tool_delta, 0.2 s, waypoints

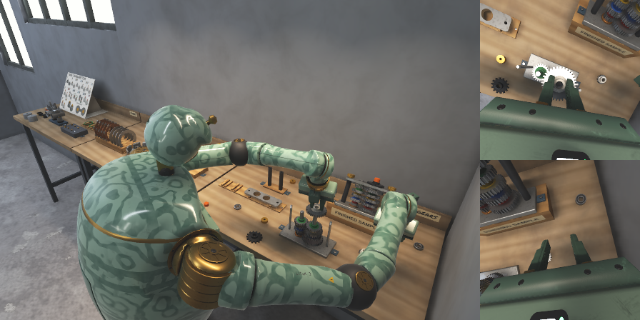R 485 690 713, 32 86 40, 78 0 -62, 41. L 251 630 795, 16 94 30, 88 0 -48, 22. Base. Camera 1648, -1 49 87, 100 2 0

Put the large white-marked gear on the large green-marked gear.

R500500500501500499500 L494500515500500500479 B500500500
